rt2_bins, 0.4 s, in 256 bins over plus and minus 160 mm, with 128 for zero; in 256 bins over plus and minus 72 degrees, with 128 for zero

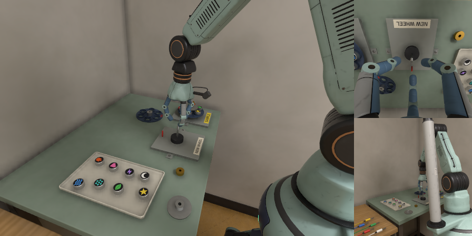R 413 -87 116, 1 0 -100, 32 95 0, 47, tips 0 -38 147, 25 14 147, -25 14 147. Base. Camera 171 424 456, 38 -77 -51, -88 -47 7

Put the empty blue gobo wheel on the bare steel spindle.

0 128 128 122 128 128 128 201 128 133 128 126 127 128 130 127 128 128 128 128
